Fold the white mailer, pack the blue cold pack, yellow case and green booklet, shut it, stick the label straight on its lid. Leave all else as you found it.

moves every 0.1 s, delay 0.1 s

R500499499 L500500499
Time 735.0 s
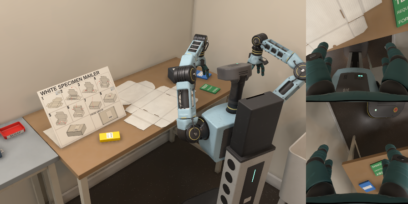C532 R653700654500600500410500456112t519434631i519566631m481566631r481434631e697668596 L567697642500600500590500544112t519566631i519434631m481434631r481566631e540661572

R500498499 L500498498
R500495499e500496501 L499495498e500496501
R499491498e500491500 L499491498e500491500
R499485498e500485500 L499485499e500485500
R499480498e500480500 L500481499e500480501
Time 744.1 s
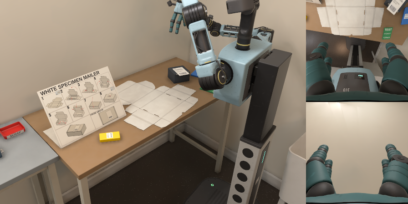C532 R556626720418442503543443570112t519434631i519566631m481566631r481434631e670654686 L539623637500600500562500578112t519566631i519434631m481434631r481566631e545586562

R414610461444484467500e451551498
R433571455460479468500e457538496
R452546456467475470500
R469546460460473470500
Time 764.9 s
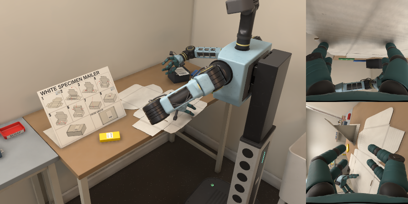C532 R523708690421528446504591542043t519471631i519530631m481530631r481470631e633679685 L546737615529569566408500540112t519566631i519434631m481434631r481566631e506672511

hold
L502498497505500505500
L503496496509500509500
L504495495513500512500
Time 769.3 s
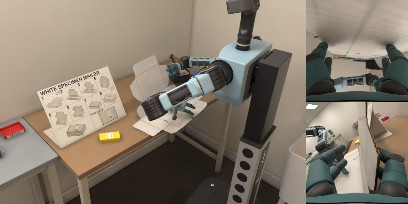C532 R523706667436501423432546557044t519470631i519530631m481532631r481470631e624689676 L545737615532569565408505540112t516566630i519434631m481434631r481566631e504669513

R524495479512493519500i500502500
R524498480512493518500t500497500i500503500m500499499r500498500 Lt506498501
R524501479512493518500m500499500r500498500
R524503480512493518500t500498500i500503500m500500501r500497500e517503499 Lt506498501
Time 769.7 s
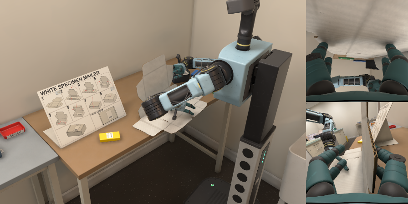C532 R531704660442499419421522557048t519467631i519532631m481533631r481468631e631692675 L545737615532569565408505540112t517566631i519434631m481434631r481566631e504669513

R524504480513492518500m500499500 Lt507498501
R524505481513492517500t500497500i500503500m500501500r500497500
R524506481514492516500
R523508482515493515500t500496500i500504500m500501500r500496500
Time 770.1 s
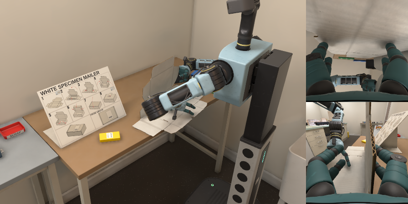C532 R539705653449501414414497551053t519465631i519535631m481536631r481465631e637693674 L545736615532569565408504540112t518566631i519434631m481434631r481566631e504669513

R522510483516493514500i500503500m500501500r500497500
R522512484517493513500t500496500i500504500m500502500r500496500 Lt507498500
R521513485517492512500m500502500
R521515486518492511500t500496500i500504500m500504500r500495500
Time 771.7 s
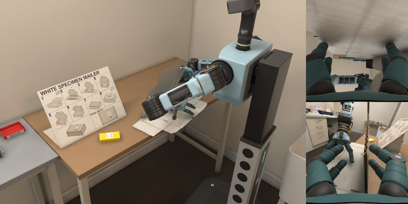C532 R543707651452504412413486547051t519465631i519533631m481535631r481468631e641693674 L545736615532569565409504540112t519566631i519434631m481434631r481566631e504669514

R474493518485508483500t500502500i500499500m500500501
R474495519486508482500i500496500m500497500r500503500 Lt505498501
R474497520486508482500t500507498i500488498m500488498r500512498
R474498520486507481500t500511498i500481496m500480496r500519496
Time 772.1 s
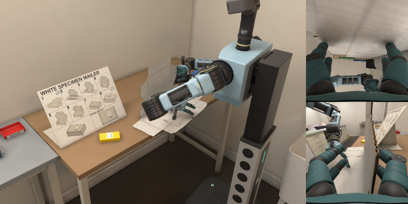C532 R534705657446499416417512554050t519467631i519533631m481536632r481468631e635693675 L545736615532569565409504540112t519566631i519434631m481434631r481566631e504669514

R475499521487507481500t500513497i500479494m500478495r500520494
R474501521487507481500t500497501i500505501m500502501r500494501 Lt505498500
R474503522487506480500t500493502m500510502
R475506521487506480500t500492502i500513504m500514503 L500500496
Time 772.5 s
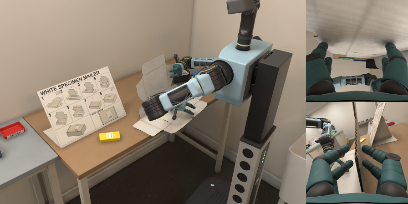C532 R526704664439499421426538556029t519475630i519520629m481522630r481481629e628691675 L545736615532569565409504540112t519566631i519434631m481434631r481566631e504669513

R475509521487505480500m500510501 L496488493497500496500
R480509517490505484500m500502500 L486481484495501498500
R488506509494503490500i500501500m500499500 L472483475493504502500
Rm500497500 L461490467491507506500t497501500
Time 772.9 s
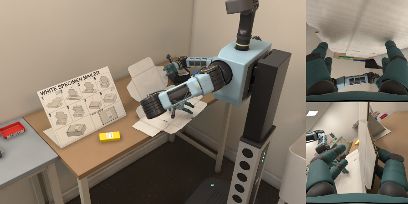C532 R517707671435501424439560552044t519470631i519530631m481533631r481470631e618688675 L542733613533571562409507541112t523564631i519434631m481434631r481566631e503666512

L454497463490509508500t495502499
L451500462490510508500
L449502461489510509500t498501500
L449503461489509509500
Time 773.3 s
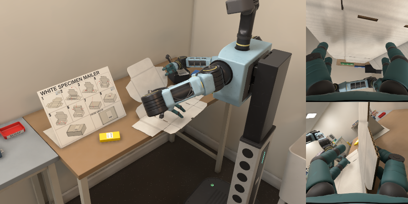C532 R517708671435501424441562552044t519470631i519530631m481531631r481470631e617687675 L527732601532580551413504548112t519566631i519434631m481434631r481566631e504657504

L449503461489509510500
L450503461489509510500
L451502462489509510500
L456504466491508508500
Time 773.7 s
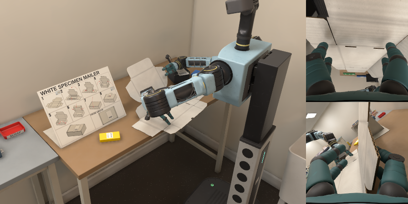C532 R517708671435501424441562552044t519470631i519530631m481531631r481470631e617687675 L510733588528588538418501557112t519566631i519434631m481434631r481566631e506654498

L463507473493506506500
L470510480
L476513485497502503500e497498504
L483512489e497500505
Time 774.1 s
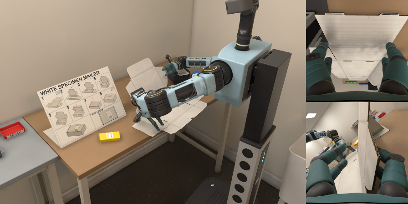C532 R517708671435501424441561552044t519470631i519530631m481531631r481470631e617687675 L498735579525592530422500562112t519566631i519434631m481434631r481566631e507653497

L490507494
hold
hold
hold
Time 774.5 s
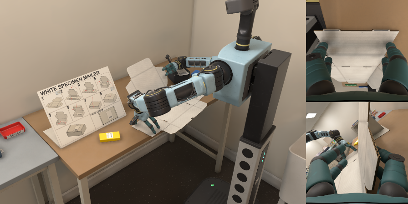C532 R517708671435501424441561552044t519470631i519530631m481531631r481470631e617687675 L494738577524593529422500563112t519566631i519434631m481434631r481566631e507652497

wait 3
R502499500
hold
hold
L501503499
R503499498501500501500 L501506498501500501500
R508495491504499506500 L500509497
R515491484508497512500t500499500i500501500m500501500r500499500e520505503 L500510496501500501500
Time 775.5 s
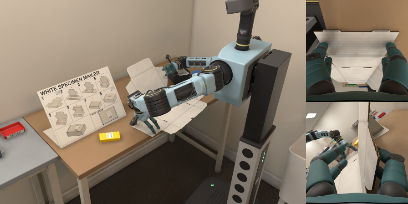C532 R517708671435501424441561552044t519470631i519530631m481531631r481470631e617687675 L494738577523593529422500562112t519566631i519433631m481434631r481566631e507653497

R520489478511496517500e525507503
R523490475513495519500t500498500i500502500m500502500r500498500 Li500502501
R523492475513494520500r500498500 Li500503502
R524495475513493520500t500497500i500503500m500503500r500496500
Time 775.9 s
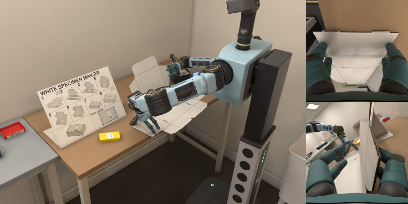C532 R523705666437500422431545556046t519469631i519531631m481532631r481469631e625689676 L494739577523593529422500562112t518566631i519432630m481434631r481566631e507653498

R525499476513492520500 Lt501499500
R526502476513492519500t500496500i500504500m500503500r500495500 Li500503502
R526506477513492519500r500497500 Li500504502
R525508478513491518500t500494500i500507499m500505499r500494500
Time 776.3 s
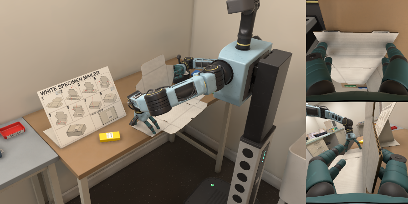C532 R532704658443499418419519555053t519466631i519535631m481535631r481466631e632692675 L494739577523593529422500562112t518566631i519432631m481434631r481566631e506653498

R524510480514489516500t500495500m500506499r500495500 Li500505502
R524512482516487513500t500494500m500507499r500494500
R523513485517486512500t500494500i500505500m500509500r500493500e504495506 Lt502499500i500505502
R522515487517486510500t500495500i500505500m500508500
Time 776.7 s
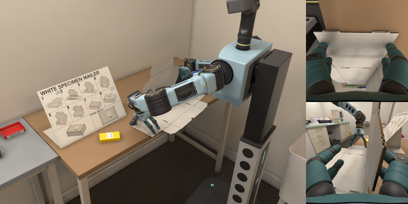C532 R540707652453502412412495547066t519460631i519542631m481542631r481460631e637694674 L494739577523593529422501562112t518566631i519432631m481434631r481566631e506653498

R520516489517485509500t500492500i500509500m500508500r500492500 Li500506502
R518516492517484507500t500495500m500503500
R516516494518483506500t500491500i500511500m500506500r500490500
R515516496518483504500t500495500m500503500r500494500
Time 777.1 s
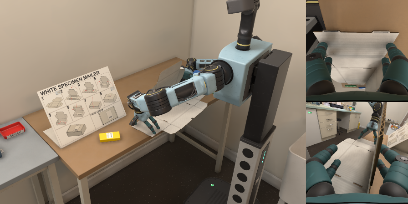C532 R548713648467515407407477529083t519452631i519551630m481551631r481453631e637692676 L494739577523593528422501562112t518566630i519433631m481434631r481566631e506653498

R514516498518483503500t500490500i500510500m500509500r500490500 Li500507502
R513516499518484502500t500495500i500502501m500506501r500494500 Lt502499501i500507503
R510514501518484500500t500492500i500504501m500509501r500492500
R508512502519484498500t500495500m500506501r500494500 Lt502498501
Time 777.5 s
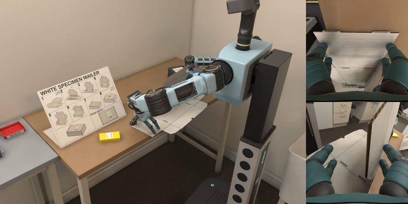C532 R553719648483533407405469506102t519443631i519561630m481560630r481444631e635689678 L494739577523593529422501562112t518567630i519433630m481434631r481566631e506653498

R505509504519484496500t500494500i500503501m500506500r500494500 Lt502498501i500508503
R503508504519485495500t500495500i500503501r500494500
R501506504519486494500m500500501
R500506504520486493500m500498501
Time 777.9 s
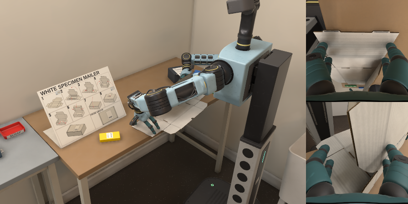C532 R556723650501552415405473483112t519436631i519567631m481568630r481436631e630686680 L494739577523593528422500562112t519567631i519433631m481434631r481566631e506653498

R499506504521487493500
R498506503521487494500m500497501 Lt502497501i500509503
R497506503521488494500i500497501m500496501
R497505501521489495500
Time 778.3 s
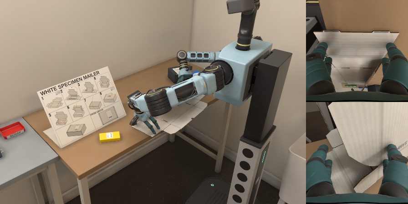C532 R557726652517569430408486464112t519434631i519568631m481568631r481434631e623682681 L494739577523593529422500562112t519567631i519433630m481434631r481566631e506653498

R500507499522492499500i500497501m500496501 Li500509504
R502509496522495503500i500497500 Li500510504
R503509495516497504500m500496501
Ri500495501
